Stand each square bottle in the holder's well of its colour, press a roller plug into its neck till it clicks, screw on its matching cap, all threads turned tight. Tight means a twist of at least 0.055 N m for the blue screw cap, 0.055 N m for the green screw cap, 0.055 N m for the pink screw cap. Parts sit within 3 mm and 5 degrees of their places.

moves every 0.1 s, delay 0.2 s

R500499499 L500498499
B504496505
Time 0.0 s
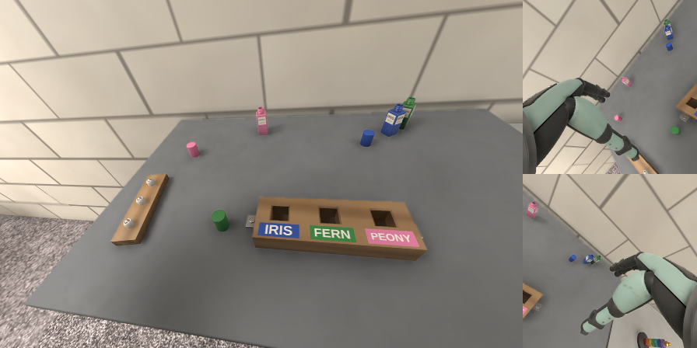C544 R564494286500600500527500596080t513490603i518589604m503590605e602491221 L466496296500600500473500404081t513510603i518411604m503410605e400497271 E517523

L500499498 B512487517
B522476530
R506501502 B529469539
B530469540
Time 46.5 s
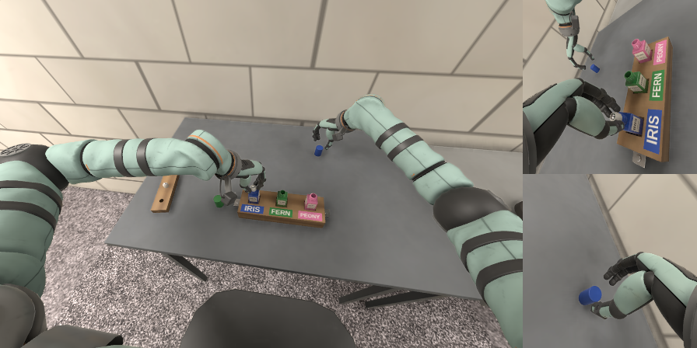C552 R553616376500600501453499588039t512513604i520565605m506565605e590578287 L494607322500600500422500437014t512475604i521449605m505447605e402564302 E508545

L500496499
L498484499i499500500
L492473500t501502500i499498500m501497500
L476477504500499500500
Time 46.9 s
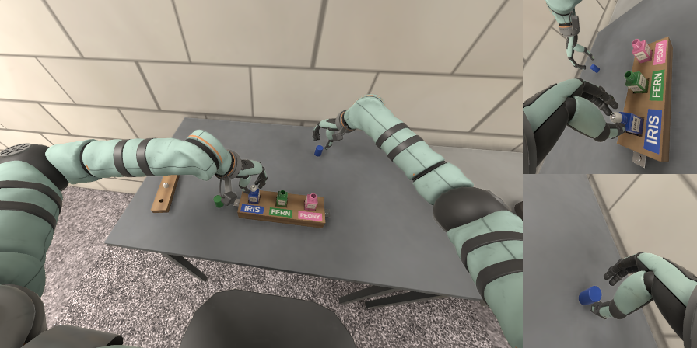C552 R553617375500600501453499588039t512513604i520565605m506565605e590578287 L494606322500600500422500437023t512478604i521442605m505443605e401562302 E508545

L460487508500498500500
L451499509500497500500
L450508509500496500500t500501500
L451512510500496501500
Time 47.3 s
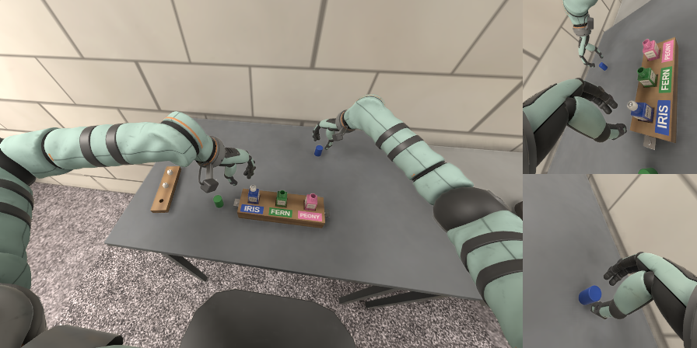C552 R552617375500600501453499588039t512513604i520565605m506565605e590578287 L481598325500600500424500435027t513480604i520441605m506440605e388554292 E508545

L452514510500496501500
L452514510500495500500
L451513510500495500500
L452513509500496501500
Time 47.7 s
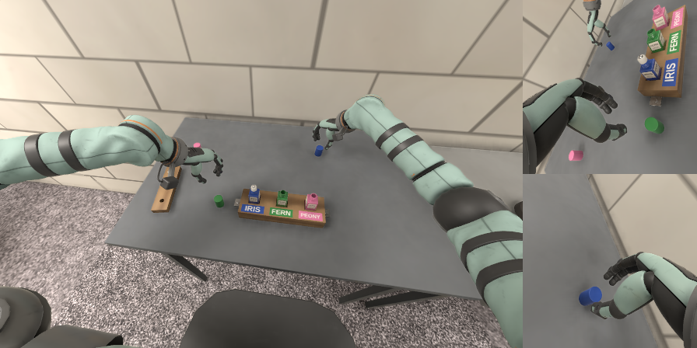C552 R553617376500600501453499588039t512513604i520565605m506565605e591578287 L459604329500600500428500431028t513481604i520441605m506440605e377549277 E508545

L452514509500496501500
L452513510500496500500
L454513510501496500500
L462514507501496501500
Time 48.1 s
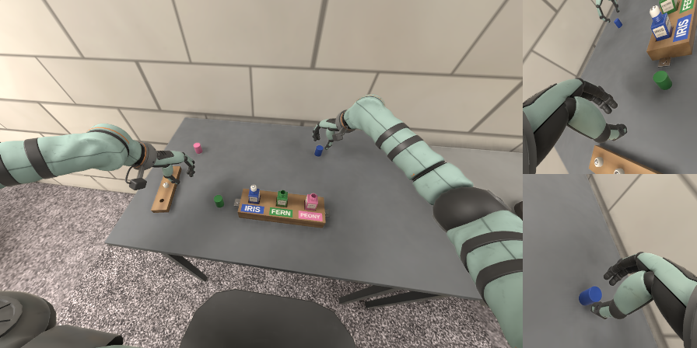C552 R553617376500600501453499588039t512513604i520565605m506565605e591578287 L438611334500600500432500426028t513481604i520441605m506440605e373543267 E508545

L472513505500497501500
L485507502
hold
hold
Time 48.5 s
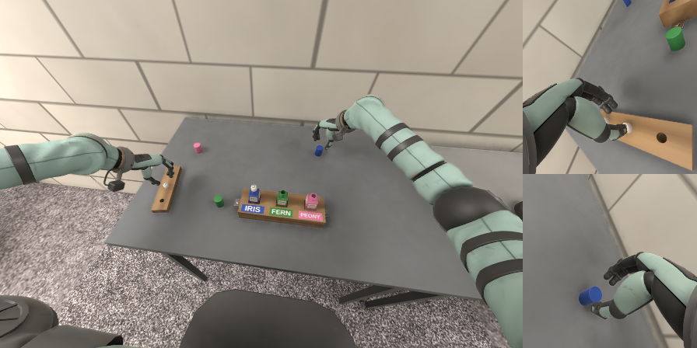C552 R553617376500600501453499588039t512513604i520565605m506565605e591578287 L423617337500600500436500423028t513481604i520441605m506440605e372542264 E508545

hold
hold
hold
hold
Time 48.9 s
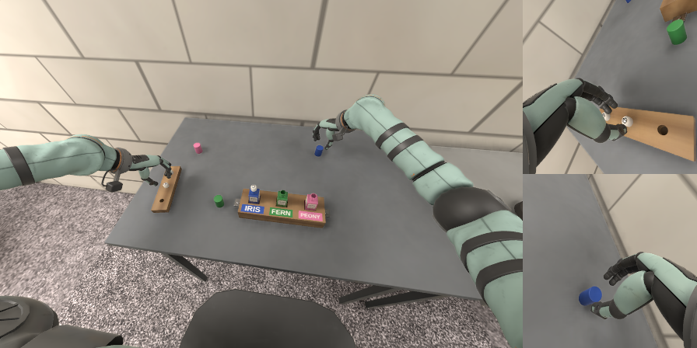C552 R553617376500600500453499588039t512513604i520565605m506565605e591578287 L422617337500600500436500423028t513481604i520441605m506440605e372542264 E508545

L502498498
hold
L501498499
hold
L501499499
L500506499
L500513499t500498500i500502500m500502500
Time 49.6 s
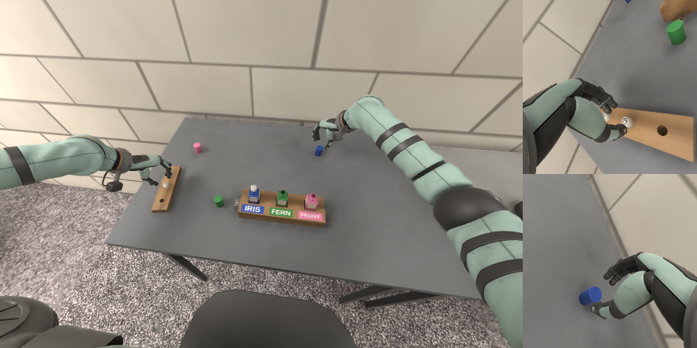C552 R553617376500600501453499588039t512513604i520565605m506565605e591578287 L422617337500600500436500423028t513481604i520441605m506440605e372542264 E508545

L500512499t500497500i500501500m500501500
L500508499t500493499i500503500m499503500
L501504499t500497500i500504500m500503500
L501501499t500497500i500509500m500509500
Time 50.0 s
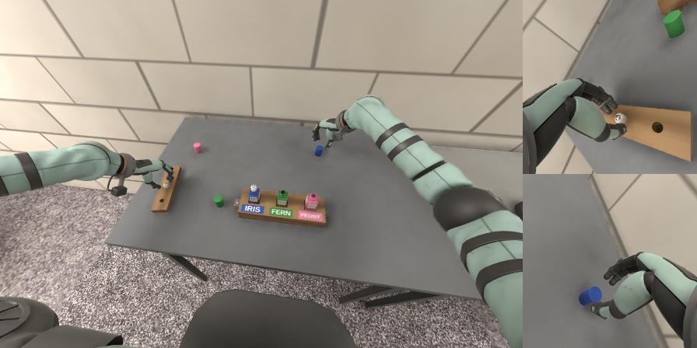C552 R553617376500600500453499588039t512513604i520565605m506565605e591578287 L422623337500600500436500423024t513478604i520442605m506442605e372545265 E508545

L501500499t500498501i500504500m500504501
Li500505500m500504500
Lt500497500i500503500m500503500
Lt500495500
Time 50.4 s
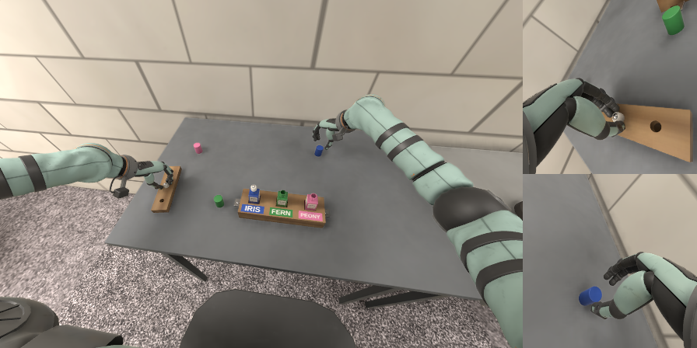C552 R553617376500600501453499588039t512513604i520565605m506565605e591578287 L422624337500600500436500423015t513475604i520448605m505448605e372546265 E508545

L501496498t500494498i500502499m500503499
L502490498t501490497i499504498m500504498
L505482498t501489496i499505498m499505498
L515474496500501500500t501489497i499506498m499505498
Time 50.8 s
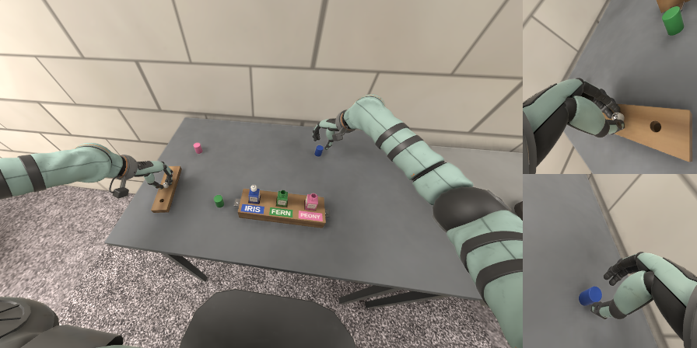C552 R553617376500600500453499588039t512513604i520565605m506565605e591578287 L422623337500600500436500423011t513473605i520450605m506450605e372546265 E508545

L527471494500503500500
L540474491500505500500t501489497i499507498m500506498
L548478490500506500500t501487496i499508498
L551481489500506500500t501486495m500507497
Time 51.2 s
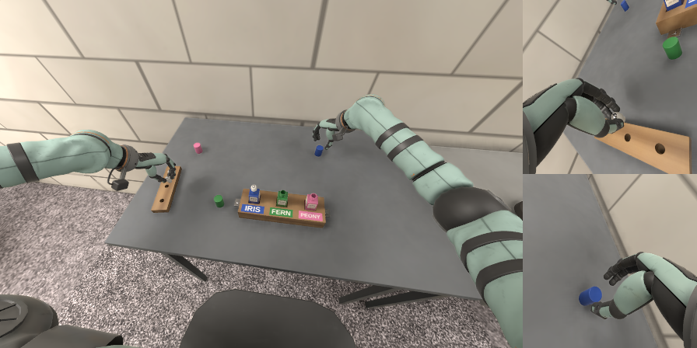C552 R553617376500600501453499588039t512513604i520565605m506565605e591578287 L433611335500600500433500426009t513472604i520450605m505450605e373542266 E508545

L552482489500506500500i498508497
L552481489500506500500t501485495i498509497m500508497
L551481489500506499500
L551482489500506499500e524510535
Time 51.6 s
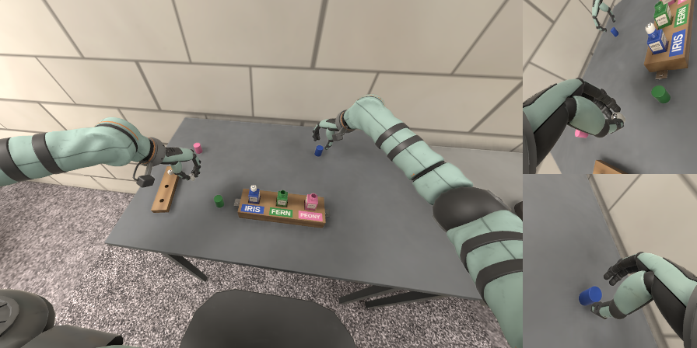C552 R553617376500600500453499588039t512513604i520565605m506565605e590578287 L453605331499600500427500431008t513471604i520451605m505451605e375547273 E508545

L551483488500506500500
L552484488500506500500
L552487489500506499500t502487496i498507498m499507497
L553491489500506499500t502488496i499506498m499506497
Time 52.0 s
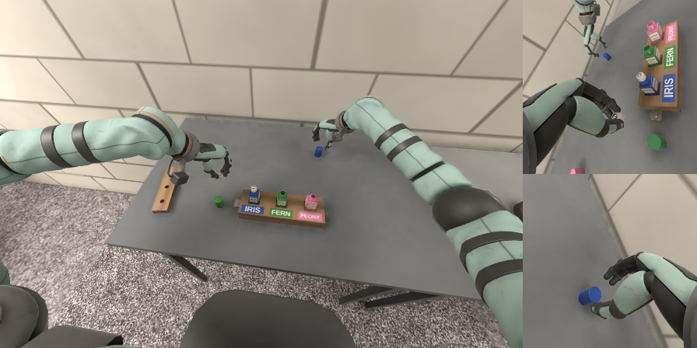C552 R553617376500600500453499588039t512513604i520565605m506565605e590578287 L478597327499600500421499439008t513472604i520451605m506451605e389553292 E508545

L553496488500506500500
L552502488500506500500t501489497i499506498m500505498
L550507489500506499500t501490497
L540513491501505499500
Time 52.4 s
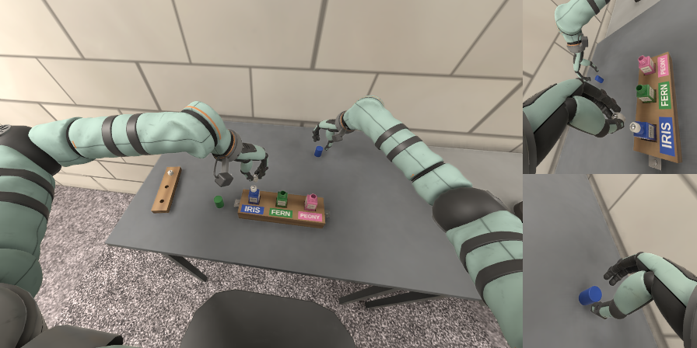C552 R553617376500600500453499588039t512513604i520565605m506565605e590578287 L498596322499600500416499445008t513472604i520451605m505451605e403555304 E508545

L527516493501504499500i499505498
L512511496t501490497m499504498
Lt501491497
L499499499
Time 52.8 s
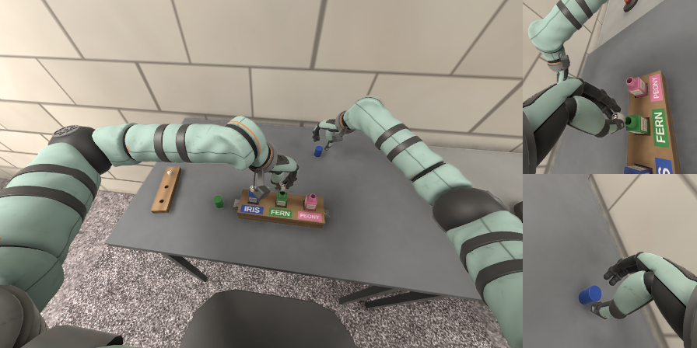C552 R552617376500600501453499588039t512513604i520565605m506565605e590578287 L514602319499600500413500451009t513472604i520451605m506451605e419561311 E508545

Lt502489497m500505498
Lt502486496i498506498m500506497
Lt502484495i498508497m500507497
L499499499
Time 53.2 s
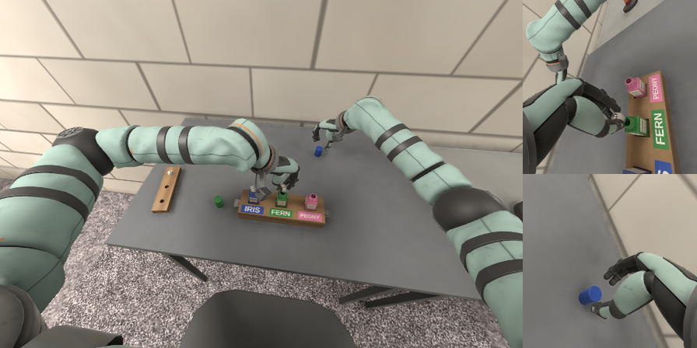C552 R553617376500600501453499588039t512513604i520565605m506565605e590578287 L514602320500600501413500451008t513472604i520451605m505451605e420562311 E508545

Lt502486495i498508497
Lt501487496i498507498m500506497
L499499499t501489496
Li499506498
Lt501490497m500505498
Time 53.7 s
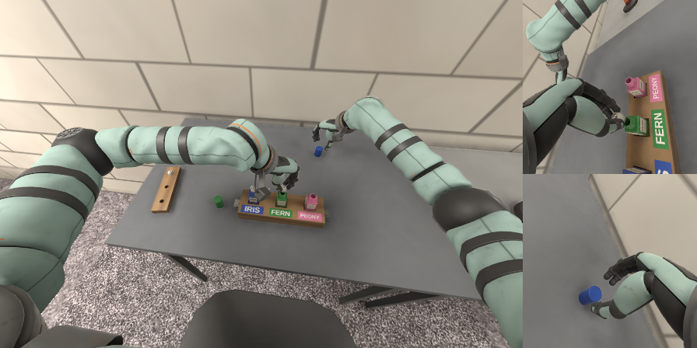C552 R553617376500600501453499588039t512513604i520565605m506565605e590578287 L514602320500600501413500451008t513472604i520451606m505451605e419563311 E508545

L500499499t501490497m500504498
L499501498t501488496m500505497
L499504498t501487496
L500505499i499507498
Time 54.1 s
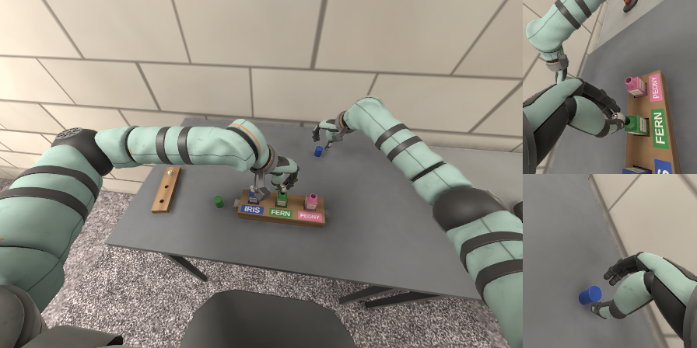C552 R553617376500600501453499588039t512513604i520565605m506565605e590578287 L514602320500600501413500451009t513472604i520451605m506451605e419563310 E508545

L500504499t502485495i499507497m499507497
L500504499t502484495i498508497
L500506499t502485495
L500507499
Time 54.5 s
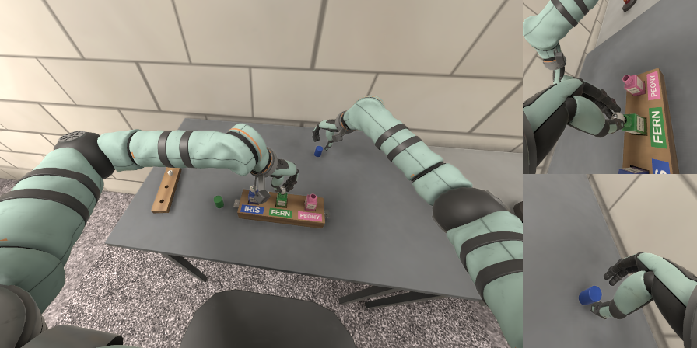C552 R553617376500600501453499588039t512513604i520565605m506565605e590578287 L514605320500600501413500451008t513472604i520451605m506451605e419564310 E508545

L499508500t502484495
L499509500
L500507500
hold
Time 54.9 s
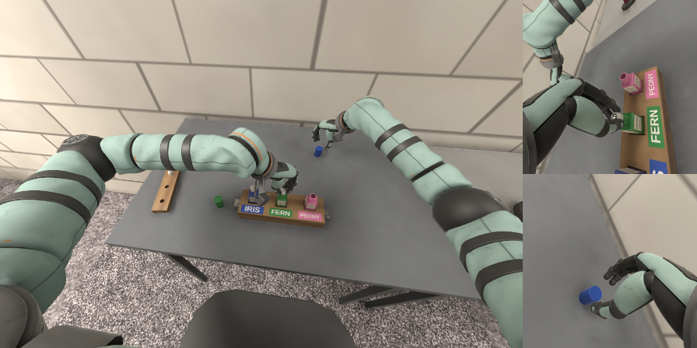C552 R553617376500600501453499588039t512513604i520565605m506565605e590578287 L514607320500600501413500451008t513472604i520451605m505451605e419566310 E508545

hold
L499502500t501488496i499505498m500505498
L499499499t500496499i500502500m500502500
Lt500501500i500499500m500499500
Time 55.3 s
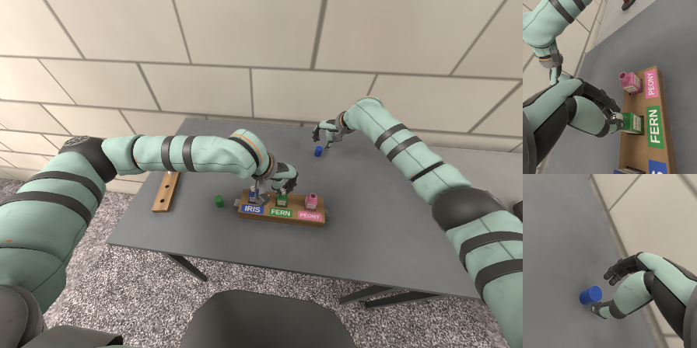C552 R553617376500600501453499588039t512513604i520565605m506565605e590578288 L514607320500600501413501451008t513472604i519452605m505451604e419566310 E508545

Lt500501500i500499500
L499500499t500502500i500498500m500498500
Lt500502500i500498500m500497500
Lt500506500i500494500m500493500
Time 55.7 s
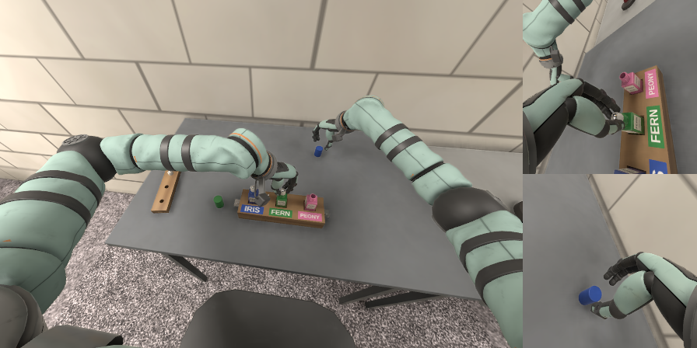C552 R552617376500600500453499588039t512513604i520565605m506565605e590578287 L514607320500600501413500451011t513474605i520450605m505450604e419566310 E508545

Lt500504500i500493500m500493500
Li500495500m500495501
hold
hold
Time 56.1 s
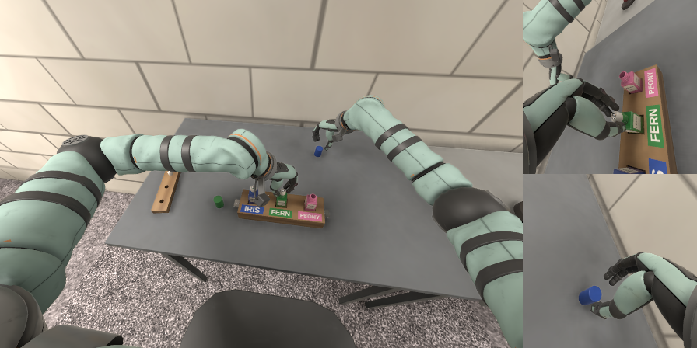C552 R553617376500600501453499588039t512513604i520565605m506565605e590578287 L513607319500600500413500451022t513478605i520444605m505444604e419566310 E508545

L500496499
L497484500
L492474501500499500500t500502500i500498500m500498500
L477477506500497500500
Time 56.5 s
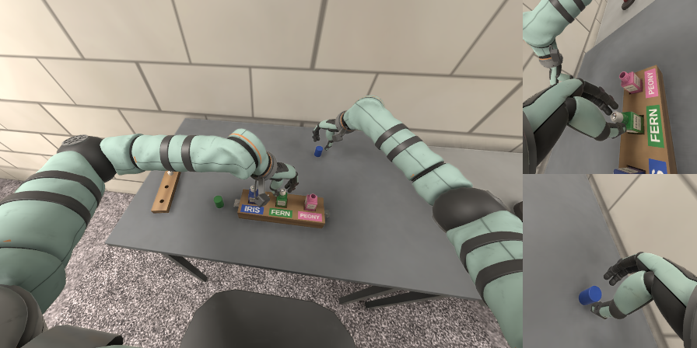C552 R553617376500600501453499588039t512513604i520565605m506565605e590578287 L514607320500600501413500451023t513479605i520443605m505442605e419566310 E508545

L460485513500494500500
L452493515500490500500
L450498516500488500500
L450501516499488501500
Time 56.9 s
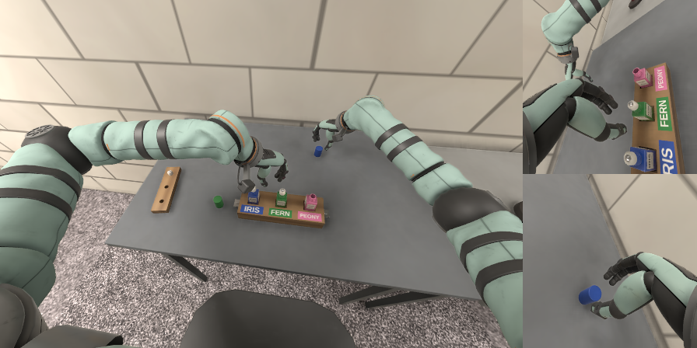C552 R552617376499600501453499588039t512513604i520565605m506565605e590578287 L503598323500600501415501447026t513480605i520441605m505441605e409558307 E508545

L451503515500487501500
L453507515500487500500
L453511516500487500500
L452513516500487501500
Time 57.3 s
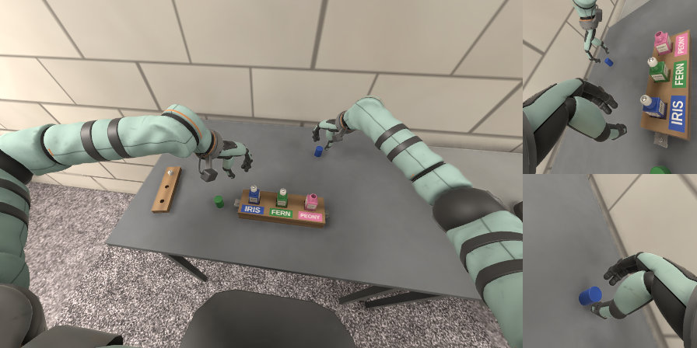C552 R553617376500600501453499588039t512513604i520565605m506565605e590578287 L479599331500600500428500430027t513480605i520441605m505441605e389554293 E508545

L453512515500487501500
L453512515500488501500
L453512515500488500500
L453512515501487500500
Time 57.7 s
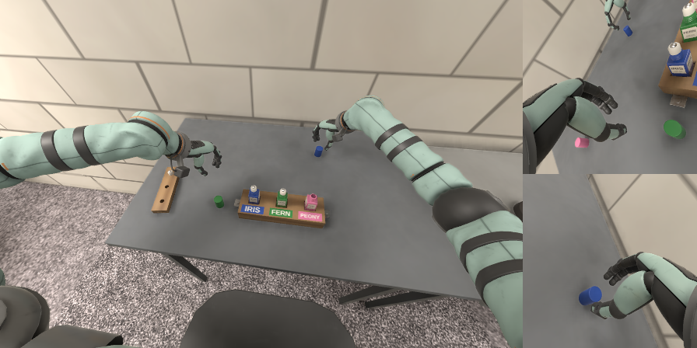C552 R553617376500600501453499588039t512513604i520565605m506565605e590578287 L458605338500600500443500418027t513480605i520441605m505441605e380551281 E508545

L454512515501487501500
L454512515500487501500
L455513514500488500500
L463513512500490500500
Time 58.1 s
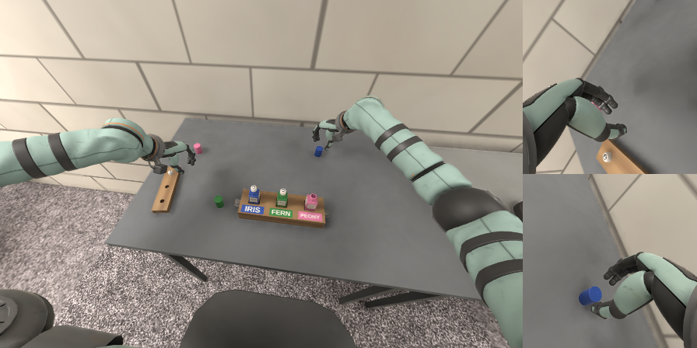C552 R553617376500600501453499588039t512513604i520565605m506565605e590578287 L440611345500600500458500409027t513480605i520441605m505440605e376549275 E508545

L473511509500491501500
L486506504
hold
hold
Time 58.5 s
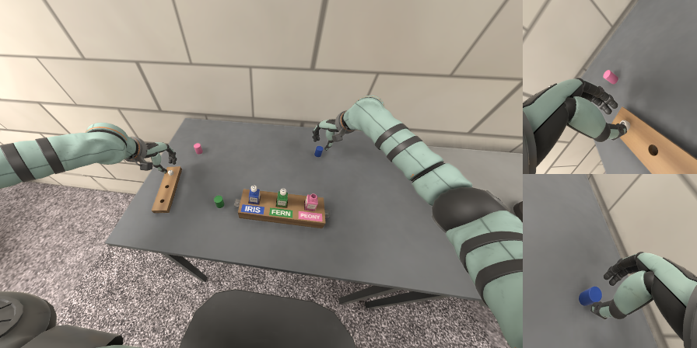C552 R553617376500600501453499588039t512513604i520565605m506565605e590578287 L423617351500600500473500404027t513480605i520441605m505440605e375549272 E508545

hold
hold
hold
L502498499
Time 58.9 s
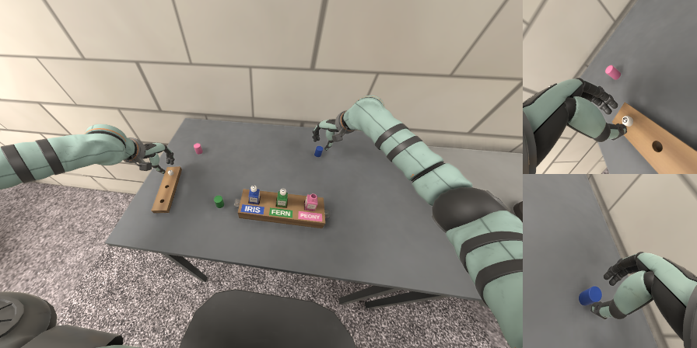C552 R553617376500600501453499588039t512513604i520565605m506565605e590578287 L422618351500600500474500403027t513480605i520441605m505440605e374549272 E508545

hold
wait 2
L501506498
L501513498t500499500m500501500
L501513498t500494499i500503499m500503499
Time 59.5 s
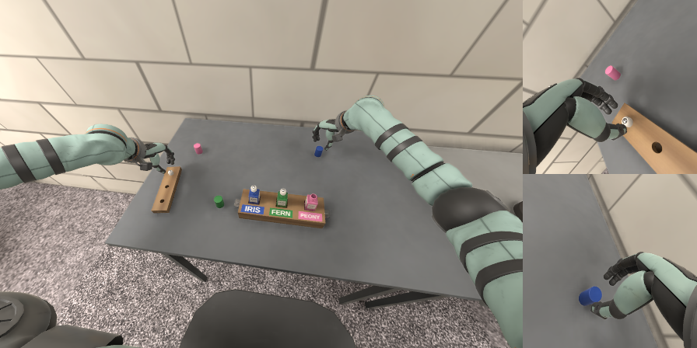C552 R553617376500600501453499588039t512513604i520565605m506565605e590578287 L422618351500600500474500403027t513480605i520441605m505440605e374550272 E508545

L501509499t500497500i500502500m500503500
L500505499t500495500i500508500m500505500
Lt500497500i500508500m500504500
L501499499t500496500i500505500m500505500
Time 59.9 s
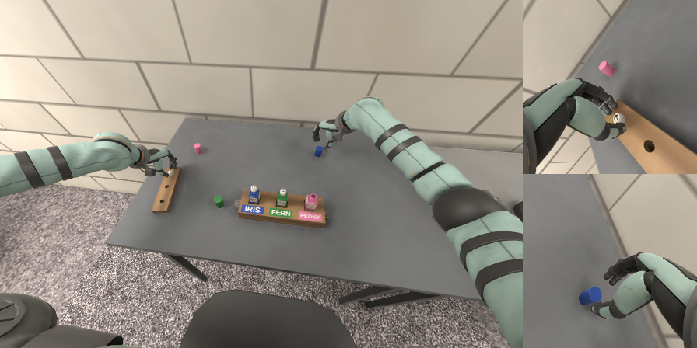C552 R553617376500600500453499588039t512513604i520565605m506565605e590578287 L422623351500600500474500403022t513477604i520443605m505443605e375553272 E508545

Lt500496500i500504500m500505500
Lt500496500m500505500
Lt500498500i500501500m500501500
L501497498t501492497i499504498m500503498
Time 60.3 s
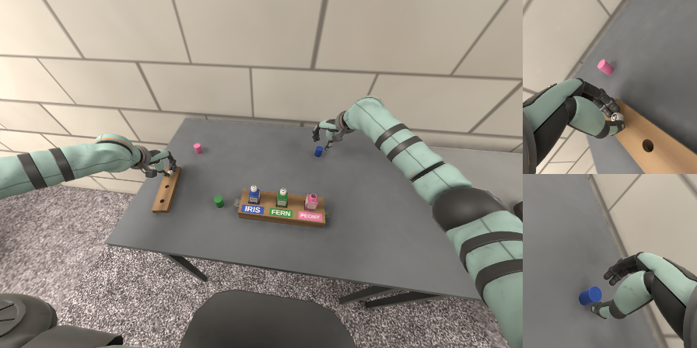C552 R553617376500600501453499588039t512513604i520565605m506565605e590578287 L422624351500600500474500403012t513473605i520449605m505448605e375553273 E508545

L502490498t501486495i499506497m500505497
L505482497t501485494i499507497m500506496
L515475494500503500500i499508498m500507497
L528472491500506500500
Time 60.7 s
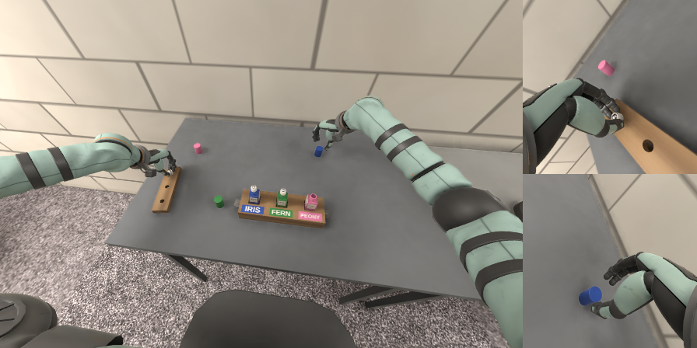C552 R553617376500600500453499588039t512513604i520565605m506565605e590578287 L422623351500600500474500403009t513472604i520450605m505449605e375552272 E508545

L539475488500509500500t501487496
L547480485500511500500
L550482484500512500500
L550483484500512500500
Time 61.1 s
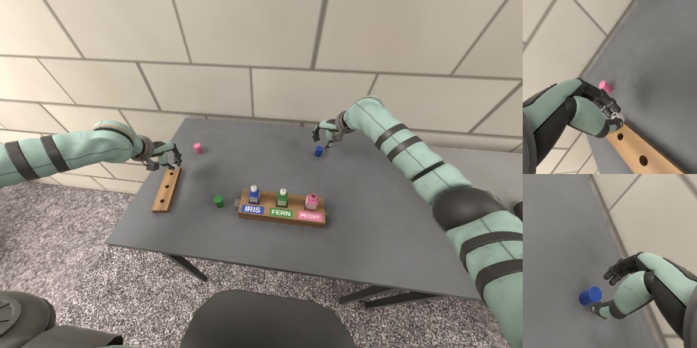C552 R553617376500600500453499588039t512513604i520565605m506565605e590578287 L436611347499600500464500407008t513471604i520452605m505449605e376550275 E508545

L550483484500512499500
L549483484500512499500
L549483483500512500500
L550483483500513500500
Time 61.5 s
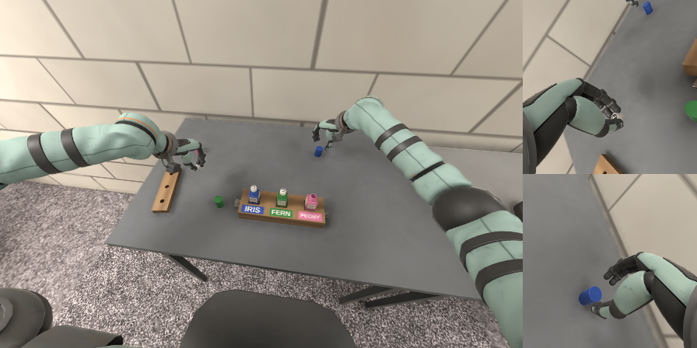C552 R553617376500600500453499588039t512513604i520565605m506565605e590578287 L455605341500600500450500414008t512471604i520452605m505449605e380552282 E508545

L550484484500512500500
L550485484500512500500
L550488484500512499500t502488496i498505498m500506498
L551492483500512499500t503487495i498506497m499507497
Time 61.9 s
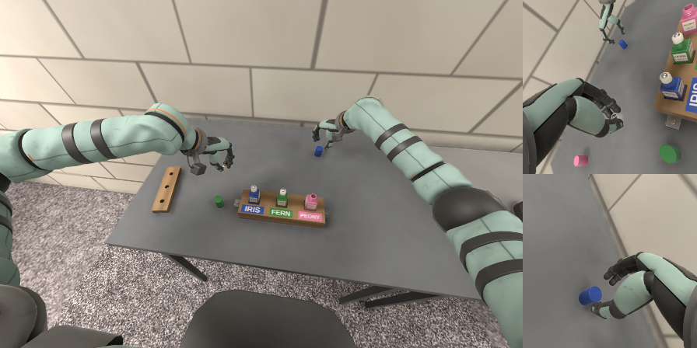C552 R553617376500600500453499588039t512513604i520565605m506565605e590578287 L477599334499600501434500425008t512471604i520452605m505449605e391555294 E508545

L551496483500512500500t503486495
L551498484500512500500t502488496i499506498m499506497
L551499483500512499500t502486495i499507498m500507497
L551499483500512499500
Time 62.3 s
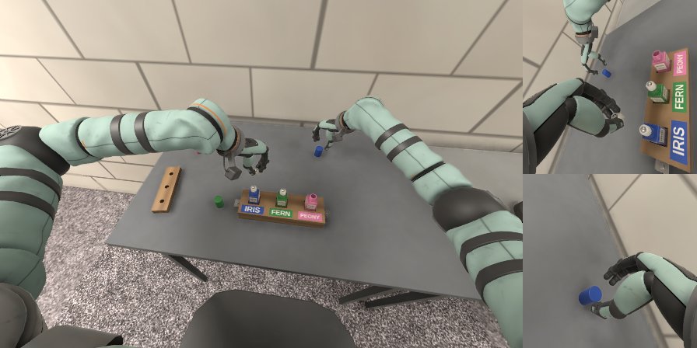C552 R553617376500600500453499588039t512513604i520565605m506565605e590578287 L502596326499600500420499440008t513471604i520451605m505450605e412558309 E508545

L550503483500512499500i498508497
L547508484500512499500
L538513488500510499500
L526515491500507499500
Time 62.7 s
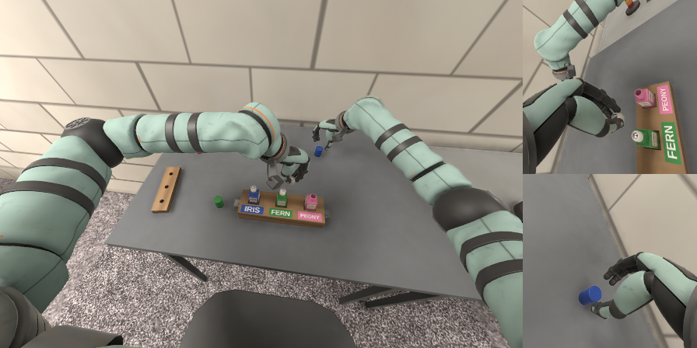C552 R552617376500600501453499588039t512513604i520565605m506565605e590578287 L522596320499600500412499453008t513471604i520451605m505450605e427560313 E508545

L512510495500504499500
L503502498t501488496i499507498m500506498
Lt501490497i500505498m500505498
hold
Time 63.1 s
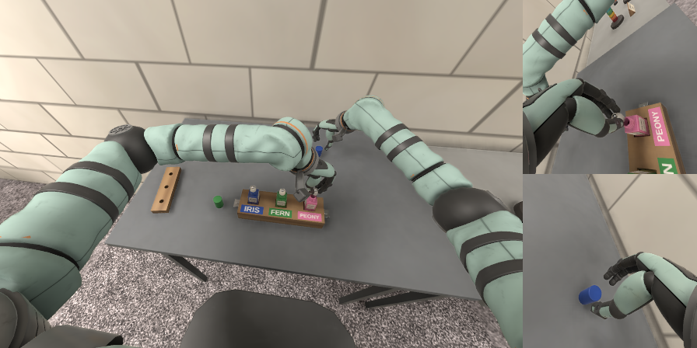C552 R552617376500600501453499588039t512513604i520565605m506565605e590578287 L534602316500600500407500464008t513471604i519451605m505450605e439564314 E508545

Lt500490497
hold
L498499499
L497499500
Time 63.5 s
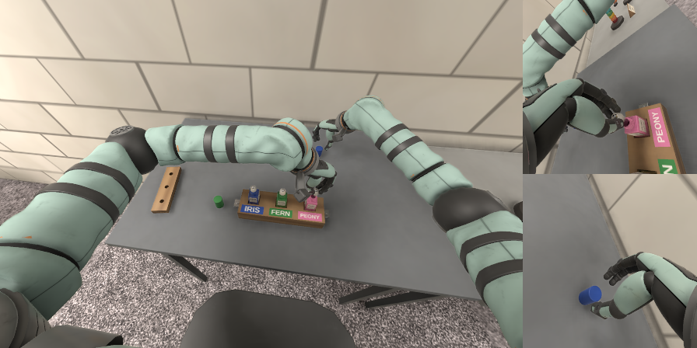C552 R553617376500600501453499588039t512513604i520565605m506565605e590578287 L534602316500600500407500464008t513471604i520452605m505450605e439564314 E508545

hold
hold
hold
L499500498
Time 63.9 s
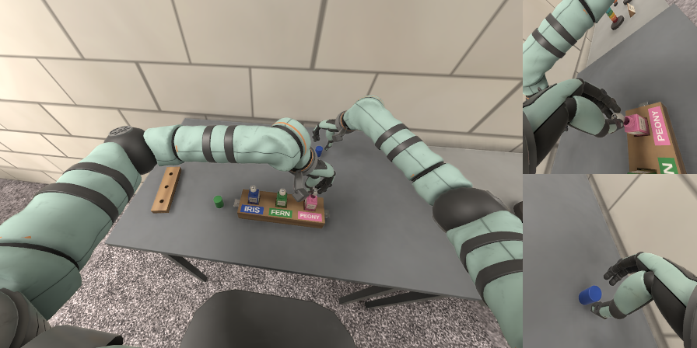C552 R552617376500600501453499588039t512513604i520565605m506565605e590578287 L534602317500600500407500464008t513472604i520452605m505450605e438565314 E508545

L499502497
L499503498
L499504499
L500505499
L501505499
